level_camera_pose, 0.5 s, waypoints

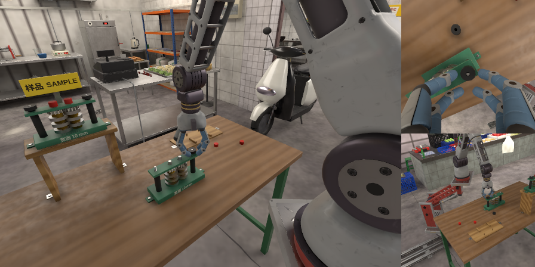R -35 385 573, 0 100 0, 98 0 20, 37, tips 18 -27 146, 18 27 147, -18 16 144, -18 -16 144. Base. Camera 516, -1 49 87, 100 2 0
R491596393500600500598500520037t500500500i500500500m500500500r500500500 B500500500

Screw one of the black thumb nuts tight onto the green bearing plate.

R495596396501600500525500597036t500501500m500509502r500492503
